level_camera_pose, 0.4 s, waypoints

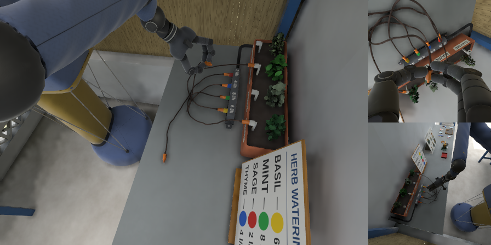R 30 562 562, 62 79 3, 54 -45 71, 5, tips 0 -15 159, 15 11 160, -15 14 160. Base. Camera 785, -9 88 47, 99 10 0
R508640390562579503554455571005t500500500i500500500m500500500 B500500500

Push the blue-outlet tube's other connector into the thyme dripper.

R532647423532595505539483591000t500509494i500492495m500491496
